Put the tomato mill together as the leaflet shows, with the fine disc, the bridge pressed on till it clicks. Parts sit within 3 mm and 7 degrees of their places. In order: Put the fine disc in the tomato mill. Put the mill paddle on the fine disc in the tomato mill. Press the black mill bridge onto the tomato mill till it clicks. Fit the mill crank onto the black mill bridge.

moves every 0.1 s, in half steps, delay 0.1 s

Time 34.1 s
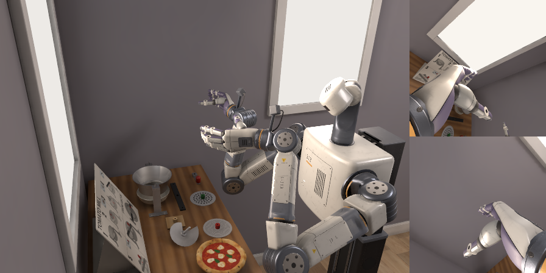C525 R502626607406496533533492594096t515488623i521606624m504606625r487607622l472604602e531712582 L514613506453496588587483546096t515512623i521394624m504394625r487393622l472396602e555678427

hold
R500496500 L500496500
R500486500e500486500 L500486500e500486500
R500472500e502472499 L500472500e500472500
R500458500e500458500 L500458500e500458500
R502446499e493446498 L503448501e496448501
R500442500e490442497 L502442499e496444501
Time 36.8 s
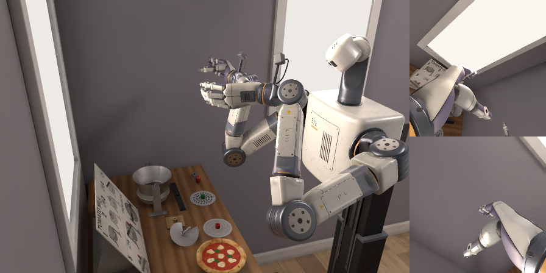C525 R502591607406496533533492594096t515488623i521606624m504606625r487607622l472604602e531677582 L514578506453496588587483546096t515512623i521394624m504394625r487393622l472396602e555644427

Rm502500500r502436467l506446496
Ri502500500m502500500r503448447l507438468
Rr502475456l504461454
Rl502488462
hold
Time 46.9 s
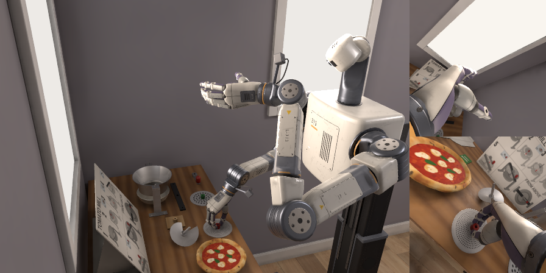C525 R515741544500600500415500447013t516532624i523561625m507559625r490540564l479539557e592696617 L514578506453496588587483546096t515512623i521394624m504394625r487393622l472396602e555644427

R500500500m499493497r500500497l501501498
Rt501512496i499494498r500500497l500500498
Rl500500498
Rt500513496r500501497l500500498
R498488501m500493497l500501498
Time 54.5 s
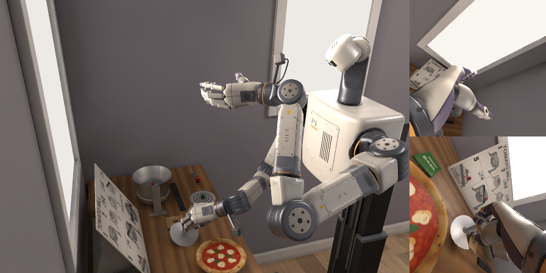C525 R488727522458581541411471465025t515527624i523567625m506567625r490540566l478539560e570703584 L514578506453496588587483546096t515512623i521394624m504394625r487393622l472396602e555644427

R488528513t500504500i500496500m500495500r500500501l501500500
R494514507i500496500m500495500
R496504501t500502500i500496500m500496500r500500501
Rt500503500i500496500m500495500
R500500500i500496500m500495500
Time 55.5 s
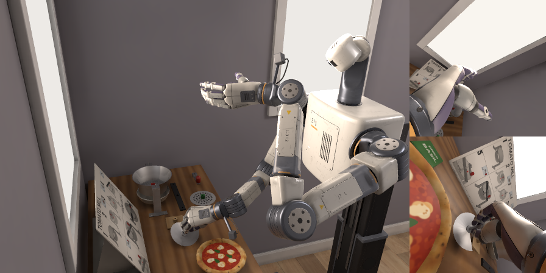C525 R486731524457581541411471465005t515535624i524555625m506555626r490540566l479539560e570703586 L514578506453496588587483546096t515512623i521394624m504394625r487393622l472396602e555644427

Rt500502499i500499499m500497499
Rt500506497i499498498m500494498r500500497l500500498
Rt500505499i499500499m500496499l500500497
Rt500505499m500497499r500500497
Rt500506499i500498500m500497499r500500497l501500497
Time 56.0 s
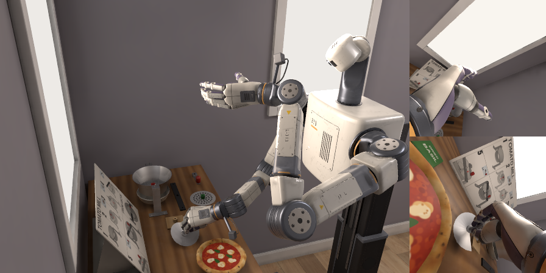C525 R486732524458581541411471465003t515536624i523553625m506554625r490540564l479539558e570703586 L514578506453496588587483546096t515512623i521394624m504394625r487393622l472396602e555644427

Rt500506498i500497499m500496498r500500497
Rt500507498i499496499m499495498r500500497l501501498
Rr500500497l500501498
Ri499497499l500500498
R497498503494500496500r500501498l500501498
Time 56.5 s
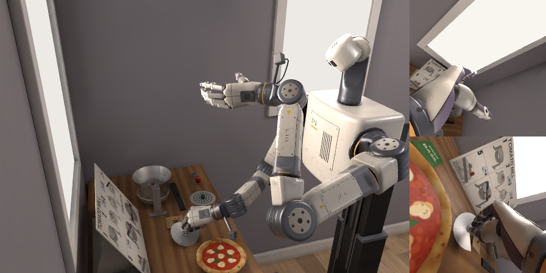C525 R486732524457581541411471465002t515536624i523552625m506554625r490540560l479540554e570703586 L514578506453496588587483546096t515512623i521394624m504394625r487393622l472396602e555644427

R492492507487500488500
R484484514478500476500
R478476521469500467500i500498499r500501499l500501499e475486524
R474468527461502459500e465482528
R470460528459502458500t500508498m500495498r500501499l500501499
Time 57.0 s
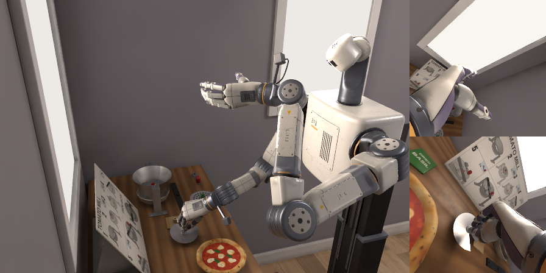C525 R483729527473593526407482469001t516537624i523552625m506554625r490541558l479541552e567701589 L514578506453496588587483546096t515512623i521394624m504394625r487393622l472396602e555644427

R471452526460500461500i499497499m500494497r499501499
R478448521467498467500r499501499
R483432519479494478500r500501499l500500499
R486406520490490489500r500501499
R480390533497486497500
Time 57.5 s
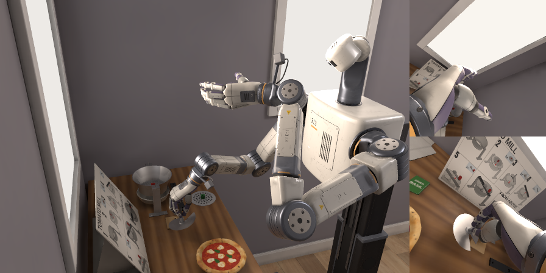C525 R478715532500600500405500470001t516537624i523552625m506553625r490542557l478542551e558696593 L514578506453496588587483546096t515512623i521394624m504394625r487393622l472396602e555644427

R472394551500486500500
R460406570500486500500
R451424588500484500500
R445444599500484500500
R441460607500486500500t498508498
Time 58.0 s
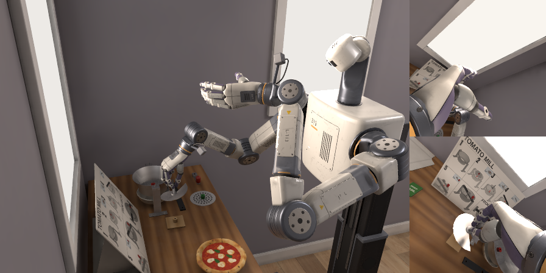C525 R469692548500600499409500458001t516537624i523552625m506553625r490543556l478542551e547687602 L514578506453496588587483546096t515512623i521394624m504394625r487393622l472396602e555644427

R438474610500486500500
R437488613500486500500
R437498613500484500500
R436508611500484500500
R439518608501486502500
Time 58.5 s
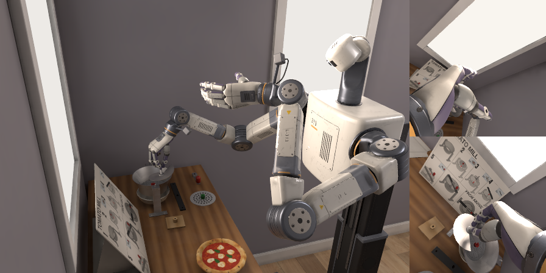C525 R454688575501600499416500446001t515537625i523552625m506553625r490543556l478542551e542676613 L514578506453496588587483546096t515512623i521394624m504394625r487393622l472396602e555644427

R442528602501486502500
R455536580501488502500
R472542551501492502500
R487536524
R496518508
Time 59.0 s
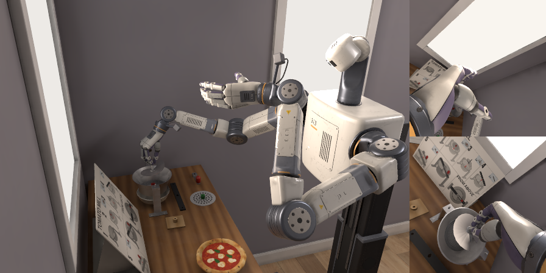C525 R442697595500600499421500438001t515537625i523552625m506553625r490543556l478542551e538669616 L514578506453496588587483546096t515512623i521394624m504394625r487393622l472396602e555644427

hold
hold
hold
R499508498500492500500
R501518497499484503500
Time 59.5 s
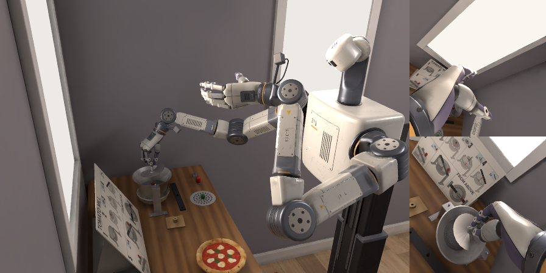C525 R442698595500600500422500438001t515537625i523552625m506553625r490543556l478542551e538669616 L514578506453496588587483546096t515512623i521394624m504394625r487393622l472396602e555644427

R500526496497480503500
R501528497497480503500
R501524497497480503500
R501520497499482503500
R502512499
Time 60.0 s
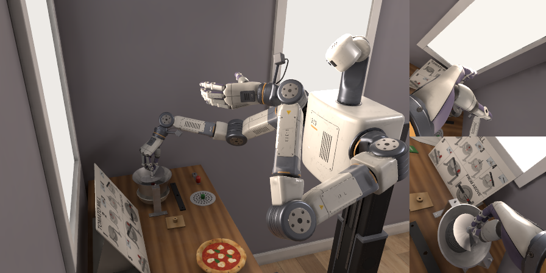C525 R442704595498600497433496426001t515537625i523552625m506553625r490543556l478542551e537669614 L514578506453496588587483546096t515512623i521394624m504394625r487393622l472396602e555644427

R502506499500496500500
hold
hold
hold
R498498501
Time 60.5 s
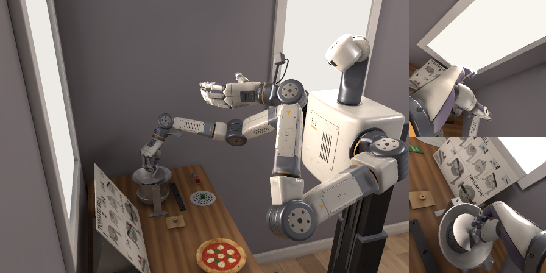C525 R442706594498600497436496424001t515537625i523552625m506553625r490543556l478542551e537669614 L514578506453496588587483546096t515512623i521394624m504394625r487393622l472396602e555644427

R499500503t498508496i500498499
R499504503
R498508501
R500510500
R500510500
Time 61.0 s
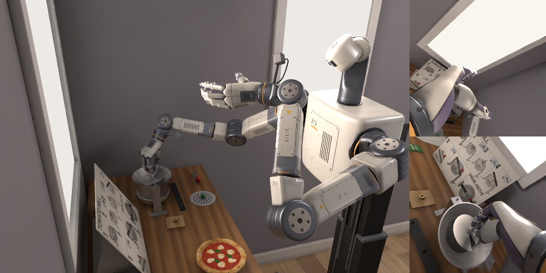C525 R442707595498600497436496424000t515537623i524552625m506553625r490543556l478542551e536669613 L514578506453496588587483546096t515512623i521394624m504394625r487393622l472396602e555644427

R500512500
R500498500
hold
hold
hold
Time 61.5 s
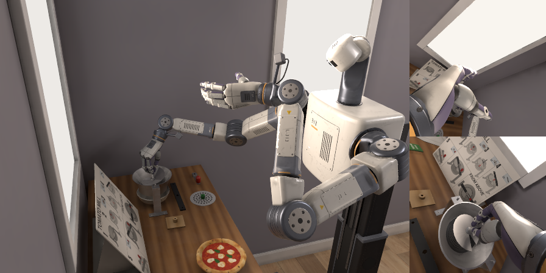C525 R442708595498600497436496424000t515538623i524552625m506553625r490543556l478542551e536669613 L514578506453496588587483546096t515512623i521394624m504394625r487393622l472396602e555644427

hold
hold
hold
R500494500
R500490500
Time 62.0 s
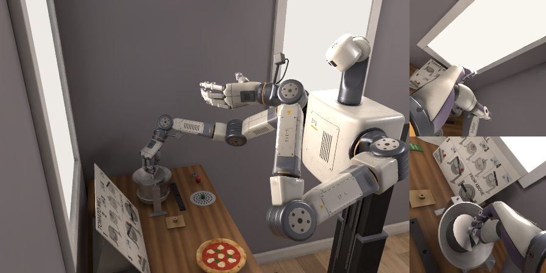C525 R442708595498600497436496424000t515538623i524552625m506553625r490543556l478542551e536669613 L514578506453496588587483546096t515512623i521394624m504394625r487393622l472396602e555644427

R500490500
hold
hold
hold
hold
R499500498496500506500
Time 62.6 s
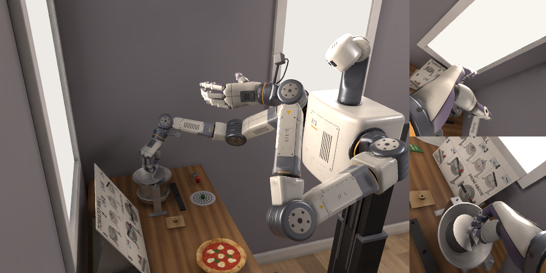C525 R442706595498600497436496424000t515538623i524552625m506553625r490543556l478542551e536669613 L514578506453496588587483546096t515512623i521394624m504394625r487393622l472396602e555644427

R499502496493500509500t499507498m500493497
R501506497
R499508498
R500512500
R500514500499500503500
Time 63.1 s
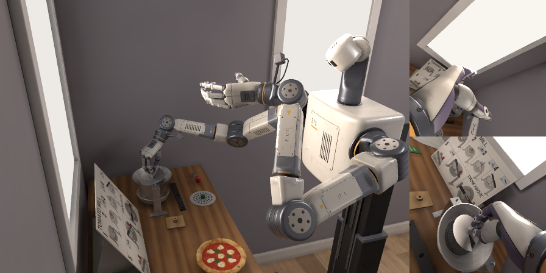C525 R441708594494600494436491424001t515537624i524552625m507553625r490543556l478542551e538671613 L514578506453496588587483546096t515512623i521394624m504394625r487393622l472396602e555644427

R503512501
R505510502497500503500
R503510503497500503500
R503512501498500505500
hold
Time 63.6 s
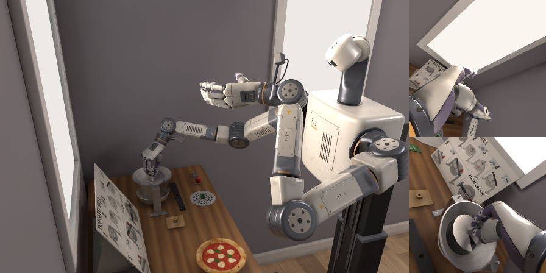C525 R442711595491599492436488424001t515537624i524552625m507553625r490543556l478542551e539672614 L514578506453496588587483546096t515512623i521394624m504394625r487393622l472396602e555644427

R502504499
hold
hold
R500502500t500505499i499499500m499495498
Rt500501500i500499500m500499500
Rt500498500i500502500m500502500
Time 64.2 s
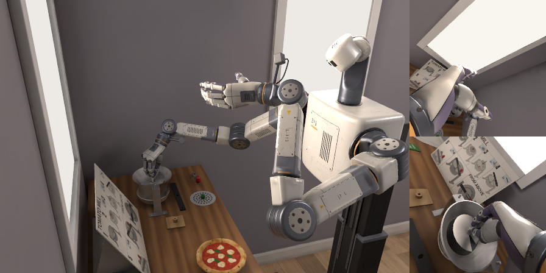C525 R442712595490599492436487424001t515537624i524552625m506553626r490543556l478542551e540673614 L514578506453496588587483546096t515512623i521394624m504394625r487393622l472396602e555644427

R500498500t500496500i500504500m500504500
R500488500t500493500i501509500m500509500r500500501l500500501
R500472500t500490500i501514500m500515499r500498503l500499504
R501454502498500501500t500494500i500511500m500510499r500498506l500499503
R500444500m500505500r500499504l501498505
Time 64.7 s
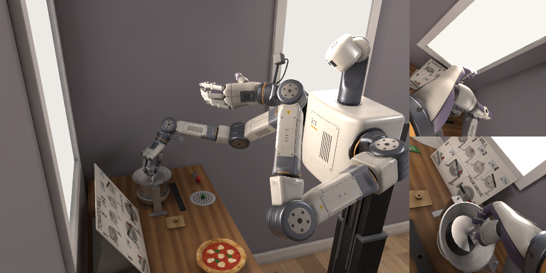C525 R442708595490599492436487424021t515528624i525563625m506565625r490542558l478541553e540673614 L514578506453496588587483546096t515512623i521394624m504394625r487393622l472396602e555644427

R500446500r500500502l500500503
R500458500r500500502l500500503
R500478500i500500501m500499500l500500502
R500492500r500500502
Rr500500502l501500501
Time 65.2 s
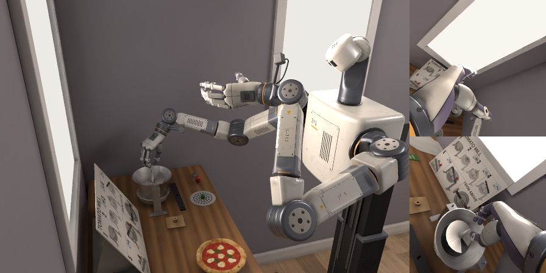C525 R442698595490599491436487424025t515527624i524567625m506567625r490541563l478540558e539670616 L514578506453496588587483546096t515512623i521394624m504394625r487393622l472396602e555644427

Rr500500502l501500501
Rr500500502
Rt500499500i500502500
Rt500491502i499511502m499492494
Rt499477503i497525502m499481478
Rt500468500i494530499m499479462
Rt500470497i495527496m499485461r500499501l500499501
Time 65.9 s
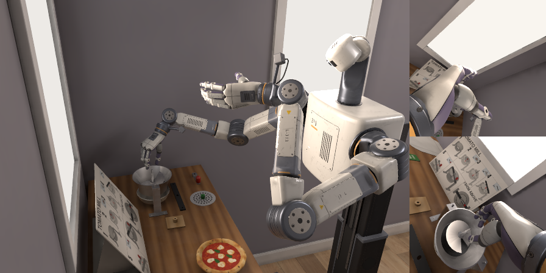C525 R442698595490599491436487424042t515512627i522585628m506552611r490541565l479540559e539670616 L514578506453496588587483546096t515512623i521394624m504394625r487393622l472396602e555644427

Rm500495475
Ri496507498m501498489
Rm501500495
Rm501501496
R508498499502502499500t500515501i499489501
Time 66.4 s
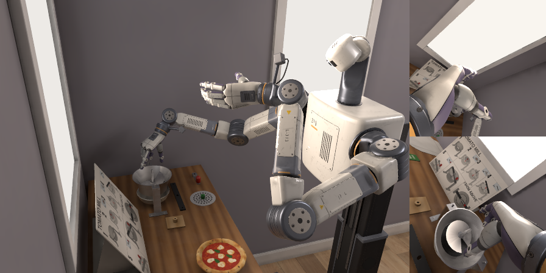C525 R442698595490599491436487424071t515488623i516605624m506543577r490540566l478539560e539670616 L514578506453496588587483546096t515512623i521394624m504394625r487393622l472396602e555644427

R521494499502506499500t500517500i499484500
R540490498504510500500t500515498i500485497m500500499
R556488496504514500500t500510492i500487487
R571488495506516500500t501512484i501488484
R574492494506518500500i501490487
